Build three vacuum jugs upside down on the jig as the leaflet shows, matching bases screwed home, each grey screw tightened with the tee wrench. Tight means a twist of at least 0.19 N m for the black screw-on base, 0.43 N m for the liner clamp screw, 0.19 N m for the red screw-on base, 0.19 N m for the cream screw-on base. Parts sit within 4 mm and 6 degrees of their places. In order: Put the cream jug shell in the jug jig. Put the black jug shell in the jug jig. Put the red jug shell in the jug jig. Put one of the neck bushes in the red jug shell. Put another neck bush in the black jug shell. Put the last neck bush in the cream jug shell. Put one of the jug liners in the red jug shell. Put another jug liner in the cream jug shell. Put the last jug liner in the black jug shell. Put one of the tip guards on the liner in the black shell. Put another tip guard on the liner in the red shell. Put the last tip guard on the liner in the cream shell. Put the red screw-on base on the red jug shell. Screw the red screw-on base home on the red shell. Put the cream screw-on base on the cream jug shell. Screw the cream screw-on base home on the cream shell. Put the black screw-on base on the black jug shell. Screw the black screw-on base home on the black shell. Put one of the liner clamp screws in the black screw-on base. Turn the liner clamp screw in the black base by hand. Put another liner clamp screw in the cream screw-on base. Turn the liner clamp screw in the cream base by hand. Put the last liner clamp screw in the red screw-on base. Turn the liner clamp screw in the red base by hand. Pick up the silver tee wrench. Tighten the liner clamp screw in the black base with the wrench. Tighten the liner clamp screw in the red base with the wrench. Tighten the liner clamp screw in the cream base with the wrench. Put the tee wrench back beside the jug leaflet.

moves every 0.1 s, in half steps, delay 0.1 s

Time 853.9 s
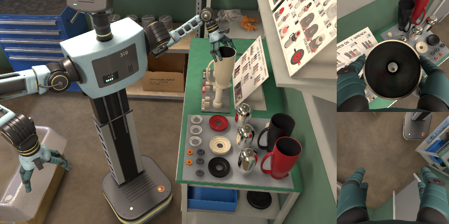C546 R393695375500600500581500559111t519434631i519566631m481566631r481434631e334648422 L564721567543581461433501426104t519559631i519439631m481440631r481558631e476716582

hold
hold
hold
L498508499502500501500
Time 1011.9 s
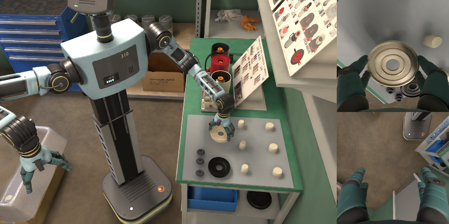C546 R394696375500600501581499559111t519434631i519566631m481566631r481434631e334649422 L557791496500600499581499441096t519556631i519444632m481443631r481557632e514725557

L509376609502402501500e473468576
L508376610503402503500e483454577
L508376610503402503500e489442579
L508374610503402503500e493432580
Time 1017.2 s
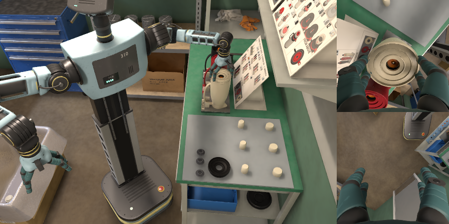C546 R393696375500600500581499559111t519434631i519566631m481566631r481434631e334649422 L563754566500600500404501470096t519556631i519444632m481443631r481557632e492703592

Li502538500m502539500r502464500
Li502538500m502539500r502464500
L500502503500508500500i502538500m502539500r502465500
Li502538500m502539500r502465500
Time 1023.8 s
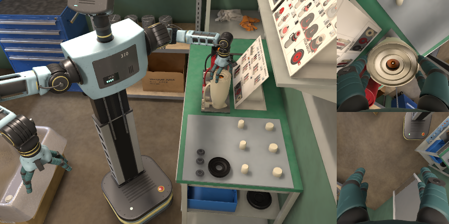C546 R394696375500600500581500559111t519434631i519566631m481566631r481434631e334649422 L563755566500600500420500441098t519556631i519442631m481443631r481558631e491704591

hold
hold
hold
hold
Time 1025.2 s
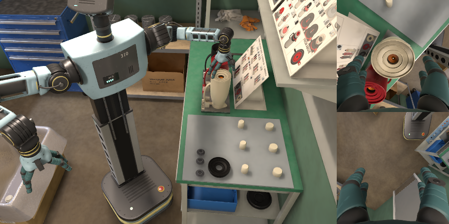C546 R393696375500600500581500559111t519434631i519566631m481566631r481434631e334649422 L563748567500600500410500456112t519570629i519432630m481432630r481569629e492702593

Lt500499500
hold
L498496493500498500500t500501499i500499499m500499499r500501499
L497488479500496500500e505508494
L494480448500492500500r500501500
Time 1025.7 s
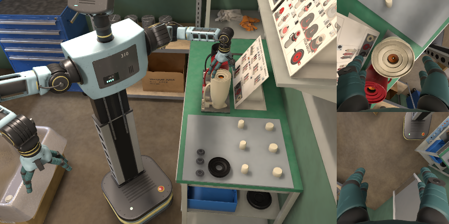C546 R394696375500600500581500559111t519434631i519566631m481566631r481434631e334649422 L563748566500600500410500456112t519569629i519431630m481431630r481569629e492701593

L490472411500486500500
L487476380500480500500
L485486358500476500500
L483508351500474500500
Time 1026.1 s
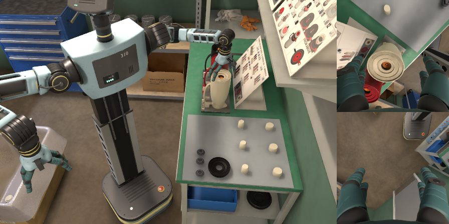C546 R393696375500600500581500559111t519434631i519566631m481566631r481434631e334649422 L562745555500600500413500450112t519570629i519431629m481430629r481570629e496703591

L483532348498474499500
L483554354497476500500e571518455
L482570358497476500500e569520448
L483580364497478500500e568522440
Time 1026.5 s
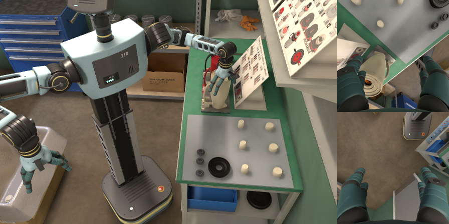C546 R394696375500600500581500559111t519434631i519566631m481566631r481434631e334649422 L560748530500600501421501438112t519570629i519431629m481430629r481570629e508705585

L483586367497478500500e564526431
L483588367496478499500e556536419
L483588367496478499500e544548406
L484586365497478497500e527560392
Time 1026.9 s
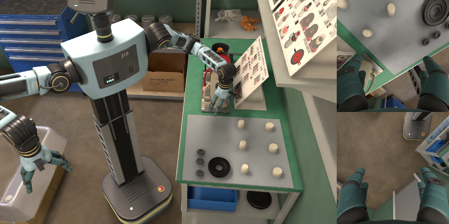C546 R394696375500600500581500559111t519434631i519566631m481566631r481434631e334649422 L557762508499600502430500429112t519570629i519431629m481430629r481570629e519709574

L484586365497478497500e511566382
L484586362497478497500e498566374
L484588362497478497500e489560369
L481588363497478497500
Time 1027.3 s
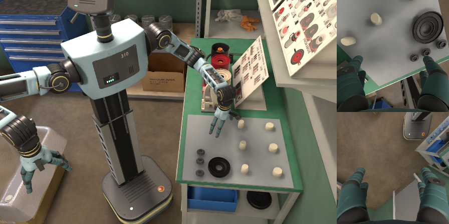C546 R394696375500600500581500559111t519434631i519566631m481566631r481434631e334649422 L555776487499600502440501420112t519570629i519431629m481430629r481570629e523719556

L481588363497480497500e491528366
L482580371497480497500e499510372
L486572385497482497500e503494383
L490558409497486497500e501490402
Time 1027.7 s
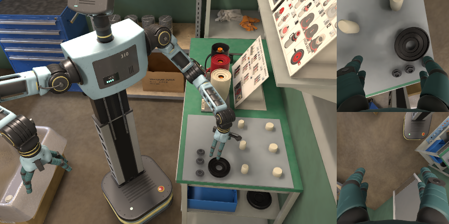C546 R394696374500600500581500559111t519434631i519566631m481566631r481434631e334650422 L552791465499600501450501413112t519570629i519431629m481430629r481570629e521725534

L492542434497490497500e499490426
L495524459e497492453
L497512482
hold
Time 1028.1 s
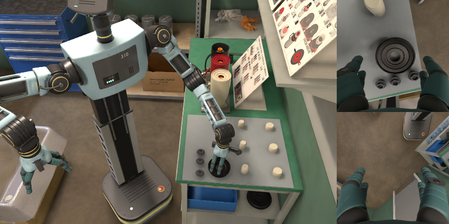C546 R394696374500600500581500559111t519434631i519566631m481566631r481434631e334650422 L551799452499600501456501410112t519570629i519430629m481430629r481570629e522723520

hold
hold
hold
L502510501500498500500
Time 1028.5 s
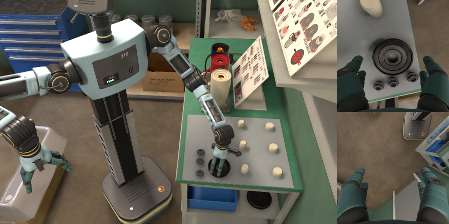C546 R394696375500600501581499559111t519434631i519566631m481566631r481434631e334650422 L551799451500600500456500410112t519570629i519430629m481430629r481570629e521723519

L500522503500496500500
L500536503
L500544503e499494479
L500542503498498499500e501492477
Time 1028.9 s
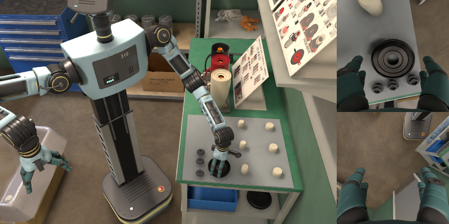C546 R394696374500600500581499559111t519434631i519566631m481566631r481434631e334650422 L551803451500600501458500409112t519570629i519430629m481430629r481570629e521723518

L502534501t500495502i500504502m500506502r500492501e500494482
L500520503t500489502i500510502m500512502r500486501
L500510503500502500500t500490502r500489501
Lt500493501i500508501
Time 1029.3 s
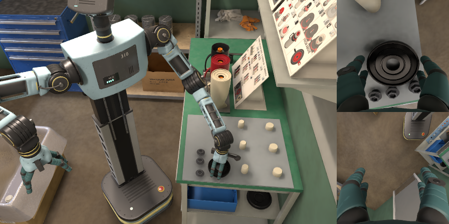C546 R394696374500600501581499559111t519434631i519566631m481566631r481434631e334650422 L551809451500600500458500409110t519562631i519436630m481437631r481561631e521723515

L500500503500504500500t500496500i500506500m500501500r500499500
Lt500499501i500502501m500503501r500497501
Lt500490502i500515503m500517503r500483503
Lt500480503i500529503m500532503r500469502
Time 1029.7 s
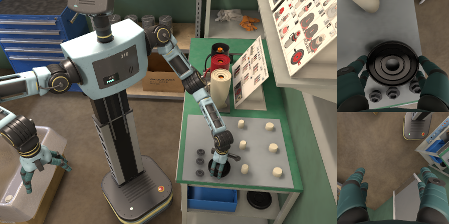C546 R394696374500600501581499559111t519434631i519566631m481566631r481434631e334650422 L551809451500600500457500410104t519560631i519440631m481439630r481559630e521722514

Lt500473502i500540501m500542501r500459500
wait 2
L499480504
L501460511500496500500
L504432542500472500500
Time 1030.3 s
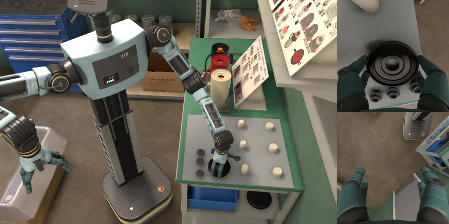C546 R393696374500600501581499559111t519434631i519566631m481566631r481434631e334650422 L551808451500600500456500410099t520557631i519442631m481441631r481556631e521722515

L508414582500446500500
L513402617499422502500
L514398636499410502500e513486648
L517396643502406501500e504476643
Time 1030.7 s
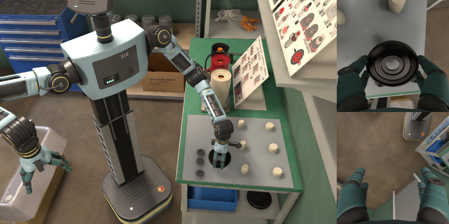C546 R394696374500600501581499559111t519434631i519566631m481566631r481434631e334650422 L552796461501600500478500402099t520557631i519442631m481441631r481556631e525723531

L517396643502404501500e497468635
L517394643503404503500e492458629
L515394642503404503500e483454624
L514394644503404503500e471456614
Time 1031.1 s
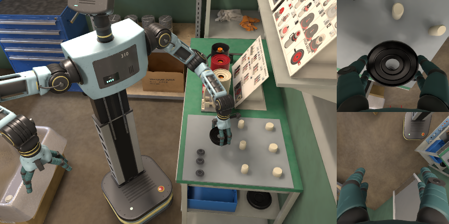C546 R394696375500600501581499559111t519434631i519566631m481566631r481434631e334650422 L555780483501600499531498405099t520557631i519442631m481441631r481556631e524718554

L515396645503402503500e454466602
L514396646503402503500
L516398648503402503500e440468582
L514398649504402501500e447450583
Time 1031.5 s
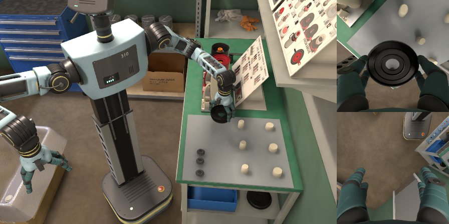C546 R394696375500600501581499559111t519434631i519566631m481566631r481434631e334650422 L557763506500600498575499434099t520557631i519442631m481441631r481556631e517712572

L516400648504400501500e450446576
L517404649504400501500e446464559
L516414653503396503500e442470548
L516438663503390503500e435484537
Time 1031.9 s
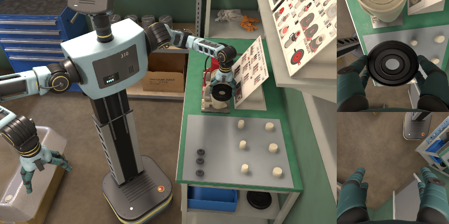C546 R394696375500600501581499559111t519434631i519566631m481566631r481434631e334649422 L560747529500600499599499483098t520557631i519442631m481441631r481556631e508706585

L516462672503384503500
L517482677504382501500
L517492680503380500500
L517498680503378500500
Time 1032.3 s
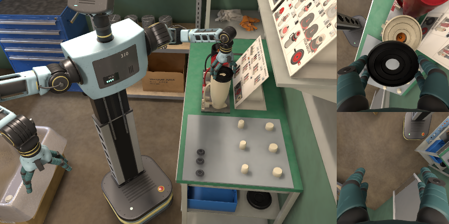C546 R394696375500600501581499559111t519434631i519566631m481566631r481434631e334649422 L563739555500600499590501543098t520557631i519442631m481441631r481556631e497705589

L516500679502378501500i501538500m501541500r501462499
L516502679502378501500i501538500m501541500r501462499
L514502680502378501500i501538500m501541500r501462499
L516502679503378500500t498476502i501538501m501541501r501462500
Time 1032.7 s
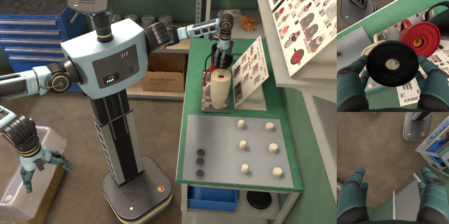C546 R394696375500600500581499559111t519434631i519566631m481566631r481434631e334649422 L566738584500600499544501590098t520557631i519442631m481441631r481556631e493706590

L516502679504378501500i501538501m501541501r501462500
L516504679504378501500i501538500m501541500r501462499
L515510673504380501500i501538500m501541500r501462499
L512528655503392500500i501538500m501541500r501462499
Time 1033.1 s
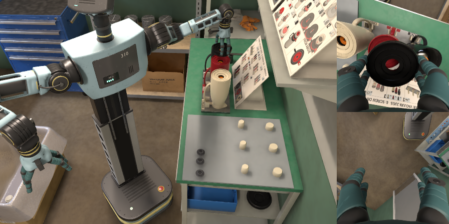C546 R394696375500600500581499559111t519434631i519566631m481566631r481434631e334649422 L569739612499600498478501598099t519557631i519442631m481441631r481556631e499702590

L510544630504410498500i501538501m501541501r501462500
L505548595506436499500i501538501m501541501r501462500
L503540562506458499500i502538500m501541500r501462499
L500524534506476499500i502538500m502541500r501462499
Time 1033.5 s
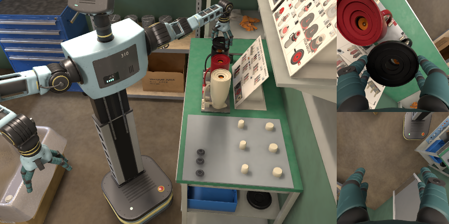C546 R394696375500600500581499559111t519434631i519566631m481566631r481434631e334650422 L571744635500600498432501573099t519557631i519442631m481441631r481556631e510694590

Li502538500m502541500r502462499
L498504506t499475502i502538501m502541501r502462500
Li502538501m502541501r502462500
Li502538500m502541500r502462499
